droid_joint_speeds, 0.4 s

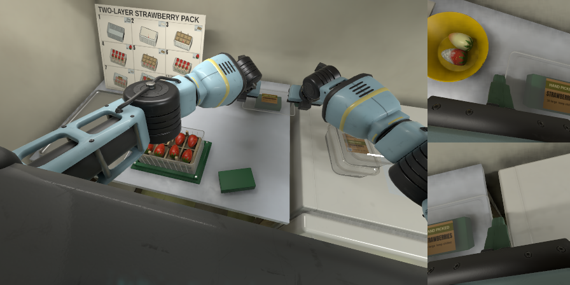R joints 91 14 -79 48 52 -56 38, 740 -168 27, 53 -1 -84, 2 -100 2, 0. L joints 95 -6 -91 27 -121 54 47, 732 47 23, 52 3 -85, 5 -100 -1, 0. Torso joints 463. Base. Head 14 55. Camera 147 17 520, 56 14 -82, 24 -97 0

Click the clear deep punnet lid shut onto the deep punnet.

[0.07, 0.30, -0.08, 0.63, -0.03, -0.24, 0.30, 1.00, 0.12, 0.35, -0.06, 0.85, -0.12, 0.31, 0.46, 1.00, 0.001, 0.000, 0.000, 0.000, 0.00, 0.00]
